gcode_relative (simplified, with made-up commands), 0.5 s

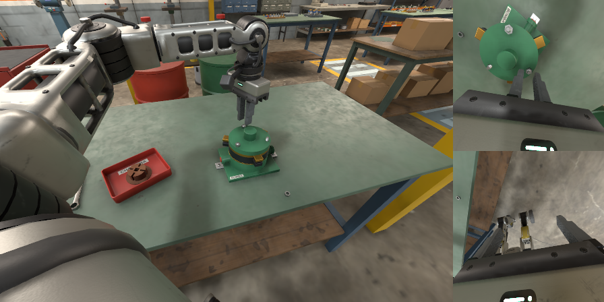R 341 -215 1067, 0 0 -100, 0 -100 0, 110. L 513 256 981, 1 0 -100, 29 96 0, 21. Base. Head 34 43. Camera 109 47 1271, 61 41 -68, 56 -83 0

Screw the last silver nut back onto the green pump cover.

T2 G91 G1 X-23.4 Y-56.2 Z16.6 A0.2 B-0.1 C36.6 S23.6
